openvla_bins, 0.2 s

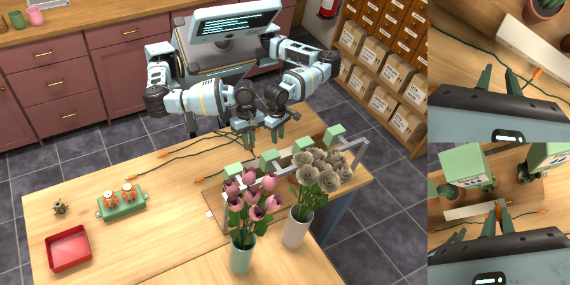R 128 10 1267, 12 84 53, -90 32 -30, 14. L 262 -19 1440, 14 76 63, -73 51 -46, 30. Base. Camera 1172, 2 -64 -76

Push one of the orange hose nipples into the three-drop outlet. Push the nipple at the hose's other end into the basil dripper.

150 131 133 128 128 128 0 162 118 141 126 115 108 70 128 128 128
